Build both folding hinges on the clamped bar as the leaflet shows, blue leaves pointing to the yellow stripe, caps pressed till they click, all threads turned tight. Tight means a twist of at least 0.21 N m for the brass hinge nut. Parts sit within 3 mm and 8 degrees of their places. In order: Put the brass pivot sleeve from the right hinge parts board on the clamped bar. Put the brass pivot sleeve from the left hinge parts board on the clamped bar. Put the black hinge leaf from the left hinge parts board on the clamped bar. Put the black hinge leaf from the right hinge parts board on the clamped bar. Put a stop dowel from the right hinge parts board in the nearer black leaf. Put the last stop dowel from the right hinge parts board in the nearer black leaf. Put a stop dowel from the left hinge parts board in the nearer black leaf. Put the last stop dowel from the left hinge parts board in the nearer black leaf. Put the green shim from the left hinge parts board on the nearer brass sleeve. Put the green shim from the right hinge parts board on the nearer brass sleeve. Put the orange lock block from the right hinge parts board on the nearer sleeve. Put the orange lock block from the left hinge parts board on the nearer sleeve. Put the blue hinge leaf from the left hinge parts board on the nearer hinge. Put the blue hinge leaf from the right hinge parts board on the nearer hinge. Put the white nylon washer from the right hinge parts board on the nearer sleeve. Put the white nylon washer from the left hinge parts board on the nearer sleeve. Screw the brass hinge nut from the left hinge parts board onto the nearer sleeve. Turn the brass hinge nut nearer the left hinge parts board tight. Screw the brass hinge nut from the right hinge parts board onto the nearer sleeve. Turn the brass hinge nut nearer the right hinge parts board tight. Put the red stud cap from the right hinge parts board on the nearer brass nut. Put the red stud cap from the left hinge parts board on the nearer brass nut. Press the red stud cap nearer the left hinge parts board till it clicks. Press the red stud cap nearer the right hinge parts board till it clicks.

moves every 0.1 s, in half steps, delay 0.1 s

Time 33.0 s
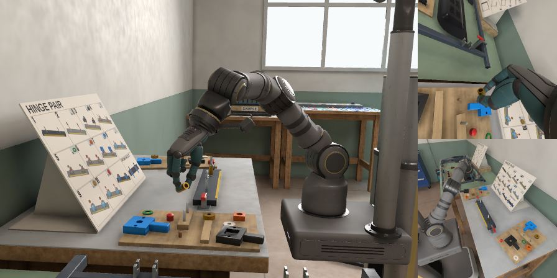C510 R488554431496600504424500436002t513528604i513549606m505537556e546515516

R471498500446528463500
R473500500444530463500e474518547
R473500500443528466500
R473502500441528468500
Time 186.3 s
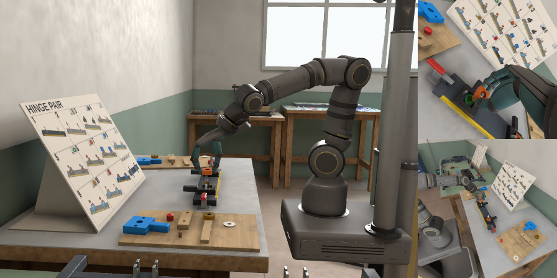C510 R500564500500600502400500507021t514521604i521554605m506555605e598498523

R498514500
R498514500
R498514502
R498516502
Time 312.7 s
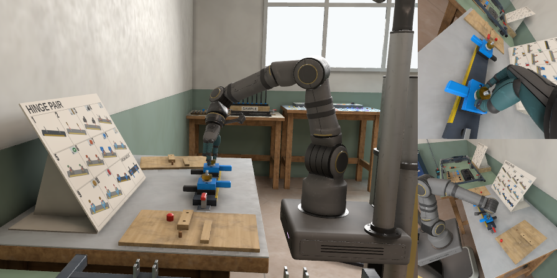C510 R503568545500600500460500408014t513520604i513558606m505536562e573499530

Rt500510498i501488497
Rt502524492i505473490m500500498
Rt503531487i506467484m500500497
Rt502525491i505474489
Rt501517495i503482494m500500497
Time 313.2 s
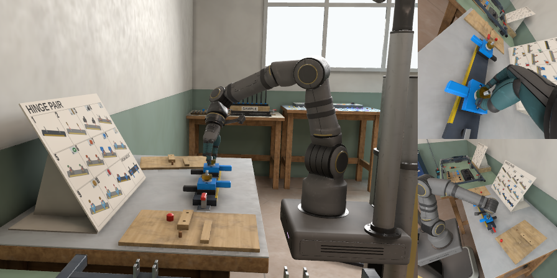C510 R503568545500600500460500408011t513523604i512555605m506536560e573499530

Rt501516495m500500497
hold
Rm500500497
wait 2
R498500502500508500500m500500498
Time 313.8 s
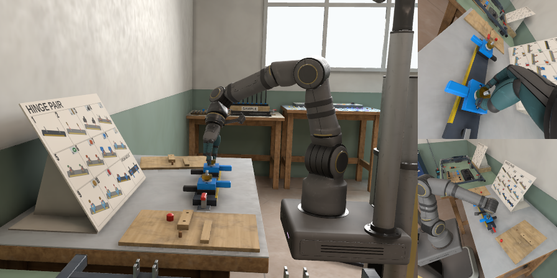C510 R503568545500600500460500408011t513522604i512556605m506536555e573499530

R498498502500528500500
R500500502500554500500
R500502502500580500500m500501499
R500500502500598500500t502518494i504481493
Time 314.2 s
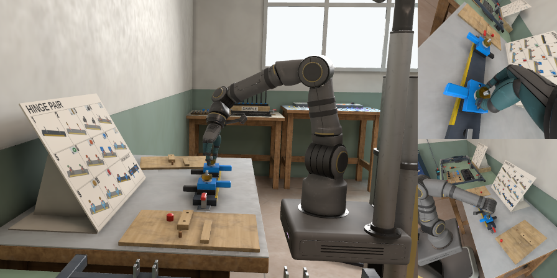C510 R503568545501600501449501414011t513522604i512556605m506536554e579497534

R498498502500608502500t503521492i505476490
R498498502500612502500t503525490i505472488
R498498502501614504500t504528488i506469485m500501500
R498498502500614502500t504532485i507466482
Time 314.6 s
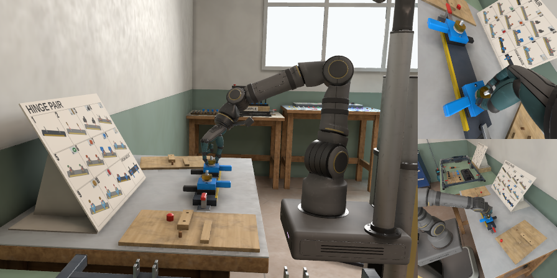C510 R503568545501600500410501456011t513523604i512556605m506537553e598499545

R500498502500614502500t504535482i507463479
R500498502500614502500
R500498500500614502500
R498500500500608502500t504534483
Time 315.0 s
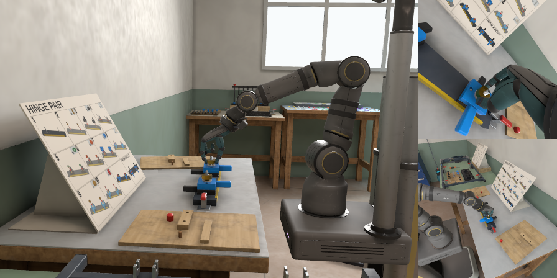C510 R503568545500600500402500519010t513524604i514556605m506538553e604499533

R498498500498592502500
R498498502498576502500
R498498502498564500500t504530486i505468483m500500499
R498498502500558500500t503523491i503474489
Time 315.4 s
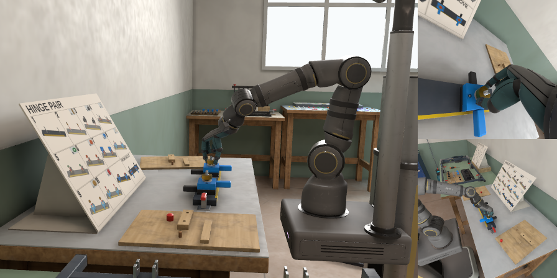C510 R503568545500600500427499568011t512524604i514556605m506538553e599498525

R500498500500558500500t503516495i502481493m500500498
R500500500500558500500t503515495i502482494m500500499
R500500500500558500500
R500498500500558500500t502517495i502481493m500500501
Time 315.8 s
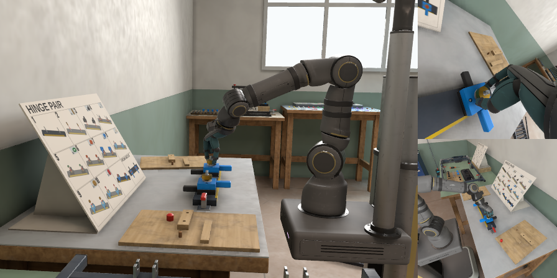C510 R503568545500600501453499588012t513523604i514556605m506538551e592497526

R500498500500558502500t502516496i502482494
R498498500500556502500t502517495i503480493
R500500500500556500500t502518494
R500500500500556500500t501516495i502482494
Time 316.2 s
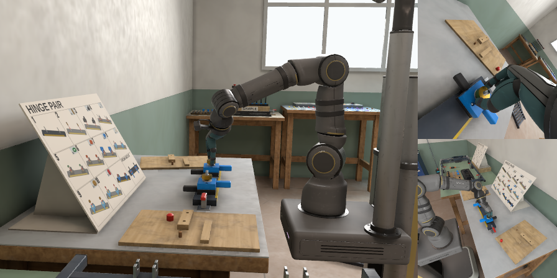C510 R503568545499600501485499599012t514522604i513556605m506538552e584497529

R498500500500558500500t502516495
R498498502500550500500
R500498502500534500500
hold
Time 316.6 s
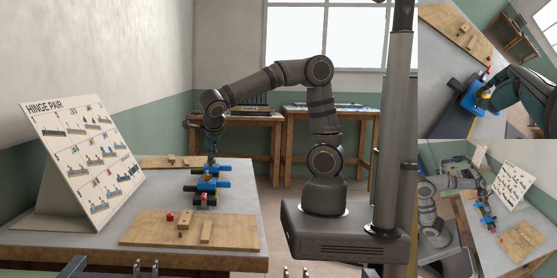C510 R503568545499600501517499599012t513522604i513556605m506538552e575498533

hold
hold
hold
hold
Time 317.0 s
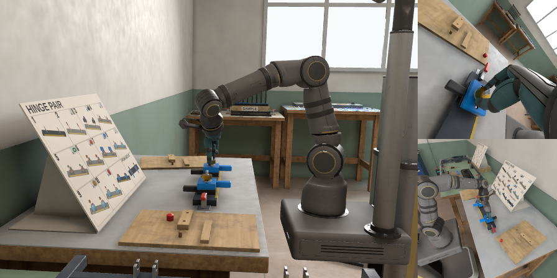C510 R503568545499600501524499597012t514522604i512556605m506538552e573499533

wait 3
Rt501510497i502489497
Rt500502500i500498500
Rt500499500i500501500
Rt500499500i500502500
R500500500t500499500i500502500
Rt500498500i500502500
Rt500493500i500507500m500499503
Rt499492500i500508500m500499505
hold
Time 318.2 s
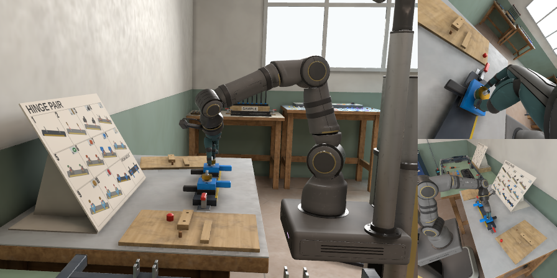C510 R503568545499600501524499597018t514518604i512560606m506538553e573499533

Rm500500505
Rm500500505
hold
Rm500500503
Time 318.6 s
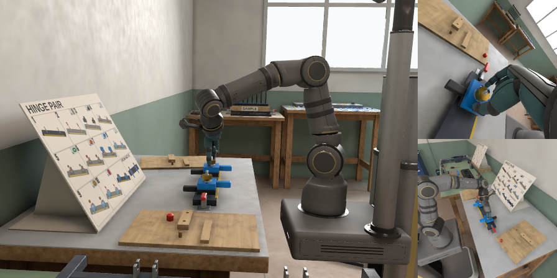C510 R503568545499600501524499597027t513512604i512566606m506537559e573499533

hold
R500500502500492500500
R500500502500468500500
R500500502500440500500
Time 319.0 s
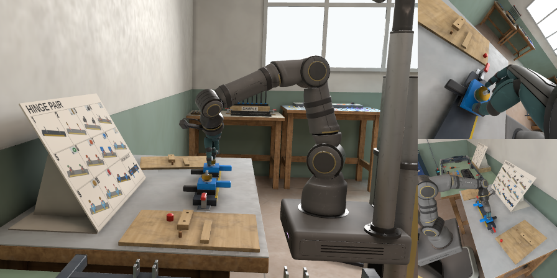C510 R503568545499600501522499598027t513512604i512566606m506537562e573499533

R500498500500410498500
R500498500500390498500
R500498502500380498500
R500500502500376500500
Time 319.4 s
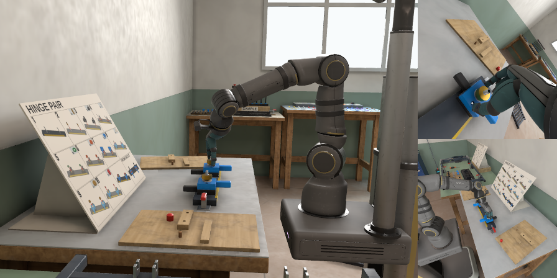C510 R503568545500600500472500596027t513512604i512566606m506537562e585497529

R498498502500374500500
R498498500500372502500
R498496500500372502500
R498498502500374502500
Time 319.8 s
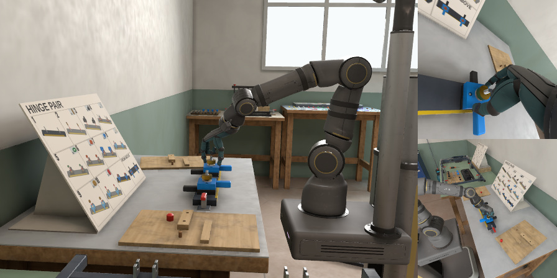C510 R503568545500600500415501553027t513512604i512566606m506537562e600498526

R497498503500374500500
R497500505500374500500
R497502505500372500500
R498502502500372500500
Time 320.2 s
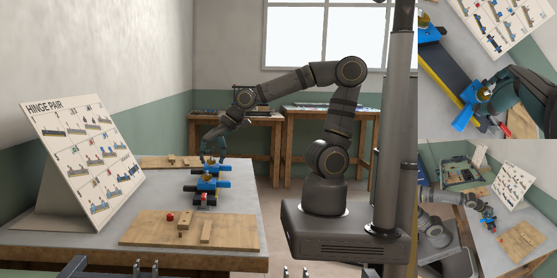C510 R503568545501600500401501485027t513512604i512566606m506537562e603499538

R498502502500372500500
R498500502500380502500
R497496503500394502500
R496496501499418504500
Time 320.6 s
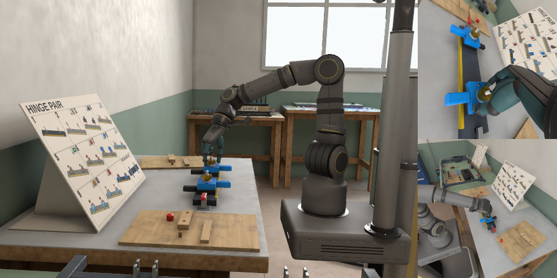C510 R504569545502600500435501424027t513512604i512566606m506537562e589497542

R496496501498450502500
R498500500
hold
hold
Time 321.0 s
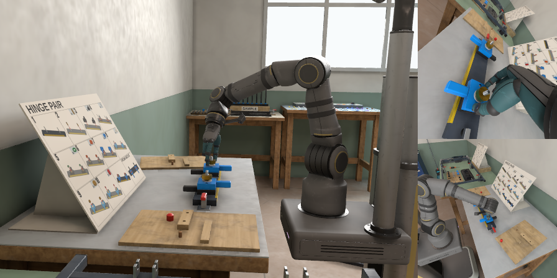C510 R503568545500600500459500409027t513512604i512566606m506537562e574498531

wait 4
R500502502
hold
hold
hold
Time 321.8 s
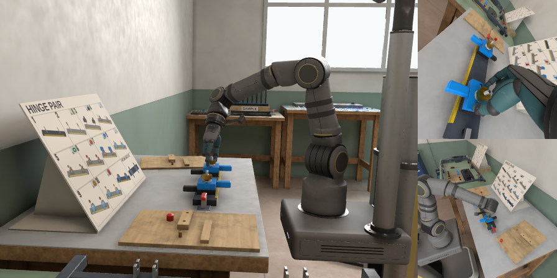C510 R503568545500600500460500409027t513512604i512566606m506537562e574498531

Rt499502500i500498500
Rt499505500i500495500
Rt500505500i500495500
Rt500505500i500494500
Rt500504500i500494500
Rt500504500i500494500
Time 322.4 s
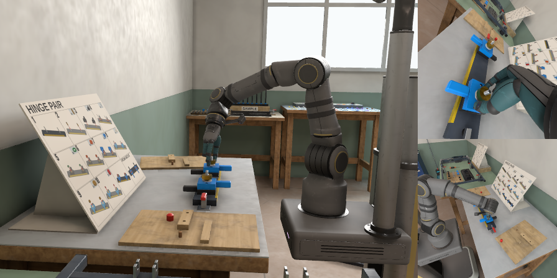C510 R503568545500600500460500409020t512516604i512561606m506537562e574498531

Rt500504500i500494500
Rt500504500i500499500
Rt500504500
Rt500503499i501492498
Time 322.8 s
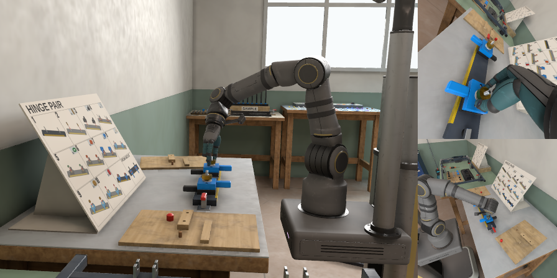C510 R503568545500600500460500409015t513521605i512559606m506537562e574498531

Rt502518494i504476492m500500498
Rt504531487i507464483m500500497
Rt505537481i508461477
Rm500500497
Rt505537481m500500497
Ri508462478
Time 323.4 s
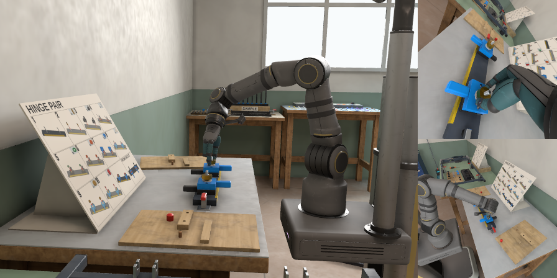C510 R503568545500600500460500409011t513523604i513555605m506537559e574498531

Rt504533485i507465481m500500497
Rt505536481i508462477
Rm500500498
R500500502500510500500m500500498
R500500502500522500500m500500498
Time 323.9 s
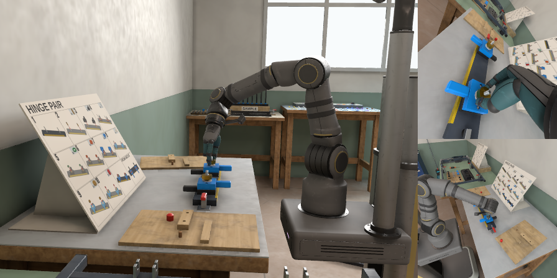C510 R503568545500600500460500409010t513523604i513555605m506537555e574498531

R500500502502538500500t505535483i508463479
R500500502502552500500m500501499
R500500502500560500500t505536481i508462477
R500500502500564500500
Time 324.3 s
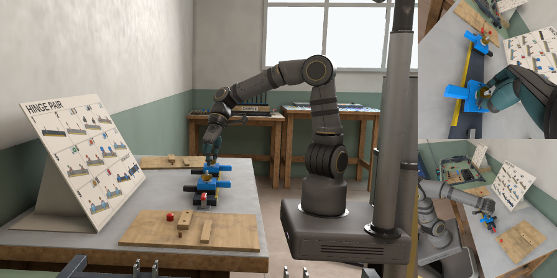C510 R503568545501600501445501417011t513523604i512555605m506537553e582497537

R498498502500564502500
R498498502500564502500
R500498502500564502500
R500498502500564502500
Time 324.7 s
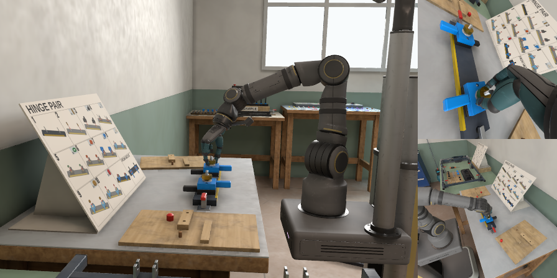C510 R503568545501600501419501442011t512523604i513555605m506538553e595498545

R500498502500564500500
R500498502500566500500
R500500502500566500500
R501498504500564502500
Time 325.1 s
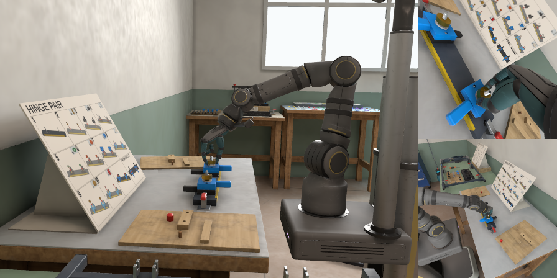C510 R503568545500600501403501474011t512523604i513555605m506538553e601499542

R501498504500554502500
R501500504498540500500
R501500504498530500500
R501500504500524500500
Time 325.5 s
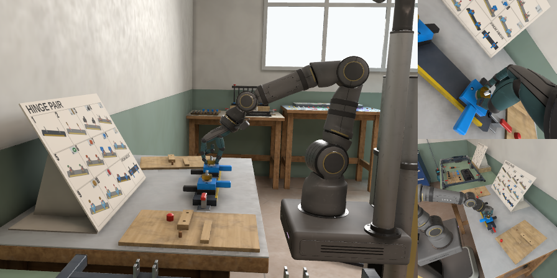C510 R503568545500600501400500506011t511524604i514555605m506538553e604499536

R500500502500498500500t509536481
hold
hold
hold
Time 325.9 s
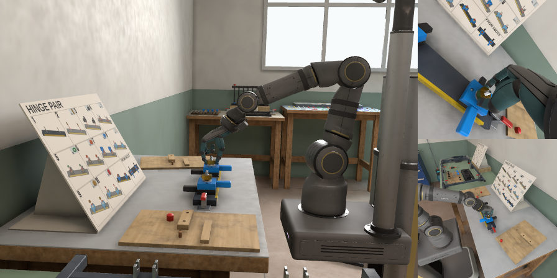C510 R503568545499600500400499510011t511524604i514555605m506538553e604499535

hold
R501498504500508500500
R501498504500516500500
R501498504500522500500
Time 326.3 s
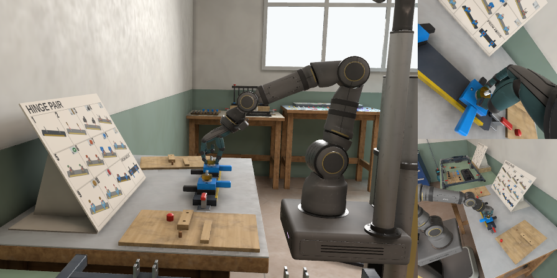C510 R503568545499600500400499509011t511523604i514555605m506538553e604499535

R501498504500524500500
R501498504500524500500
R501498504500524500500t510536481i508462478
R501498504500524498500
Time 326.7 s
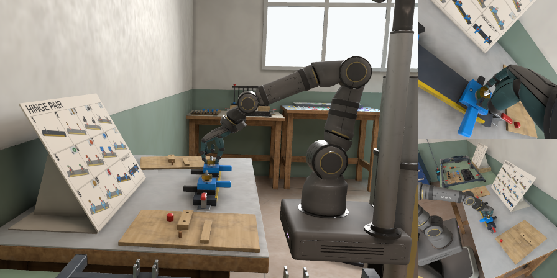C510 R503568545499600500402499521011t511523604i514555606m506538553e604499532

R501498504500524498500
R501498504500524500500
R500498502500526500500
R500498502500526500500
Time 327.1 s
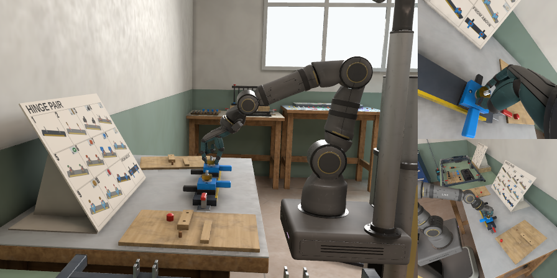C510 R503568545499600500406499533011t514523604i513555605m506538553e603498530

R500498502498526500500
R501498504498526500500
R501498504500526500500
R501498504500524500500
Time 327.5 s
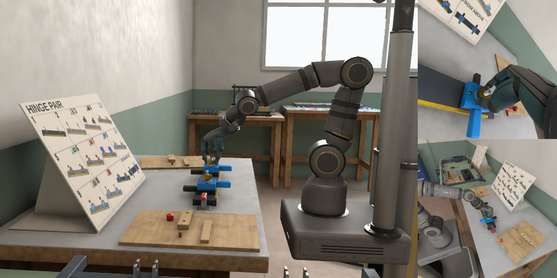C510 R503568545499600500411499545011t512523604i513555605m506538553e602498527

R500498502500524500500
hold
R501498504500512500500
hold
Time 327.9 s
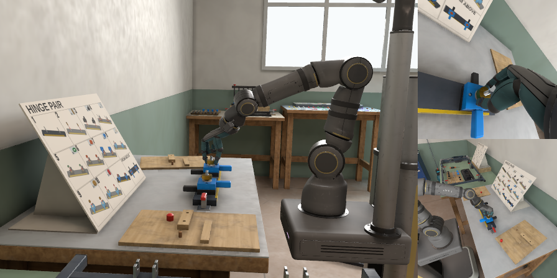C510 R503568545499600500417499556011t511523604i513555605m506538553e601498526

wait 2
R503500503500502498500t508529487i506470486
Rt503511497i501489497
Rt500499500i500501500
Rt500499500i500501500
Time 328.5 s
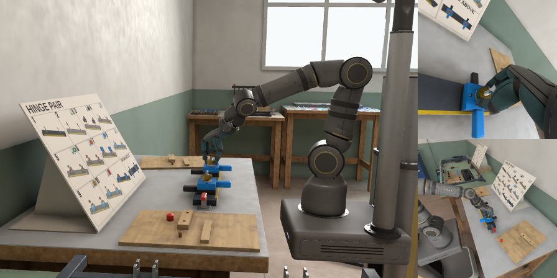C510 R503568545499600500418499557012t511522604i513556606m506538553e601498526

Rt500498500i500501500
R500498502t500498500i500501500
R498486500t500494500i500504500m500500501
R498472500t501494500i500506499m500499504
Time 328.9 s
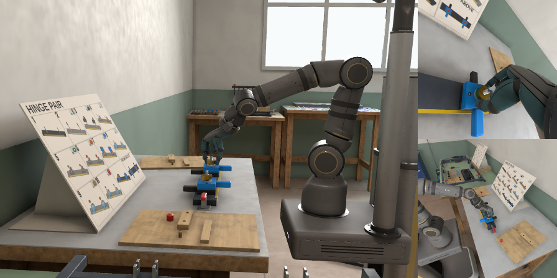C510 R503568545500600500418500558016t511520604i513559606m506538553e601498526

R498456500t501496500i500504499m500498506
R500450500i500501499m499499506
R500460500t501500500i500499500m499500505
Rm500500504
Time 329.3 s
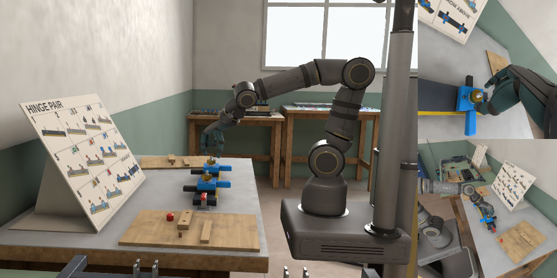C510 R503561545499600500418499558022t512515604i513563605m505536559e603499526

hold
hold
R498500502m500500501
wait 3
R496500501
hold
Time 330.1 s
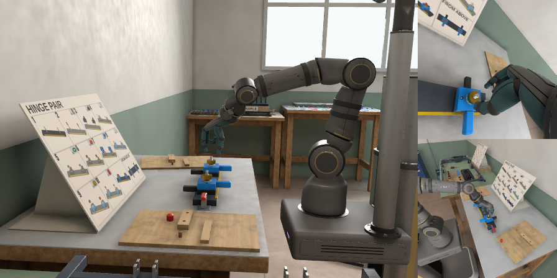C510 R503560545500600500418500558021t512516604i513563605m505536563e603499526

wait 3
Rt500500501i500501501
Rt500494502i501508502m499501510
Rt500485501i504517501m499508527
Rt500478499i504521499m499532540
